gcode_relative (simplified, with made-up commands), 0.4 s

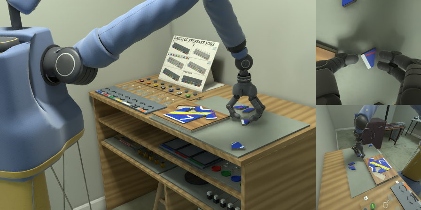R 553 -772 887, -1 -3 -100, -16 -99 3, 45, tips 0 -35 158, 15 33 160, -15 33 160. Base. Camera -1140 -1144 1579, 85 40 -33, 41 -91 -7

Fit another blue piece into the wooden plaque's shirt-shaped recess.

G91 G1 X0.1 Y0.0 Z-7.3 A0.0 B0.0 C0.0 S30.8
M100 (thumb) 0.0 6.6 0.0
M100 (index) 0.0 -8.4 0.1
M100 (middle) 0.0 -8.6 0.1
